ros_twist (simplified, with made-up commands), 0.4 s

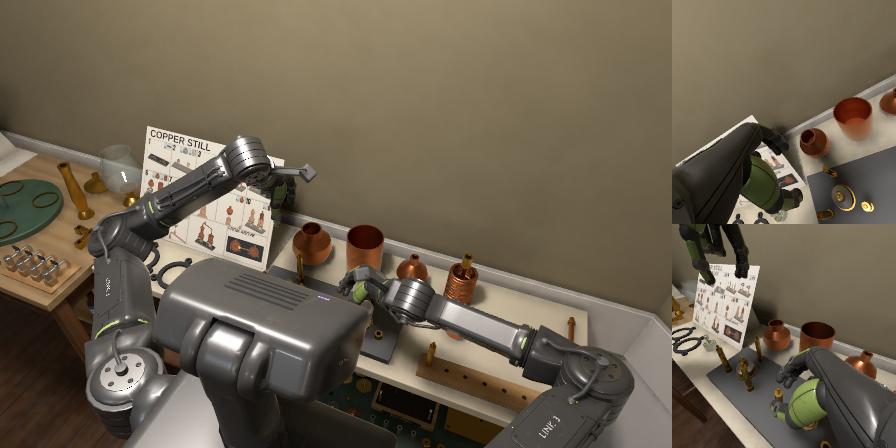R 455 70 122, -16 58 -80, 95 32 4, 23, tips 15 28 124, 23 66 125, 6 66 125, -10 40 64, -22 40 58. L 517 242 266, 0 0 -100, -98 -19 0, 58, tips 15 -10 124, 23 -83 126, 6 -83 125, -10 -40 66, -21 -39 60. Base. Camera -141 -159 909, 69 29 -67, 39 -92 1

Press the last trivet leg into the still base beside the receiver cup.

right_twist: {linear: {x: -0.020, y: -0.197, z: 0.024}, angular: {x: 0.15, y: 0.08, z: -0.19}}
right_gripper: {position: 0.023}
right_thumb: {thumb_x: 0.000, thumb_y: 0.000, thumb_z: 0.000}
right_index: {index_x: 0.000, index_y: 0.000, index_z: 0.000}
right_middle: {middle_x: 0.000, middle_y: 0.000, middle_z: 0.000}
right_ring: {ring_x: 0.000, ring_y: 0.000, ring_z: 0.004}
right_little: {little_x: 0.002, little_y: -0.002, little_z: 0.004}
left_twist: {linear: {x: 0.000, y: -0.001, z: 0.000}, angular: {x: 0.00, y: 0.00, z: 0.00}}
left_gripper: {position: 0.058}
left_thumb: {thumb_x: 0.000, thumb_y: 0.000, thumb_z: 0.000}
left_index: {index_x: 0.000, index_y: 0.000, index_z: 0.000}
left_middle: {middle_x: 0.000, middle_y: 0.000, middle_z: 0.000}
left_ring: {ring_x: 0.000, ring_y: 0.000, ring_z: 0.000}
left_little: {little_x: 0.000, little_y: 0.000, little_z: 0.000}
cmd_vel: {linear: {x: 0.000, y: 0.000}, angular: {z: 0.000}}
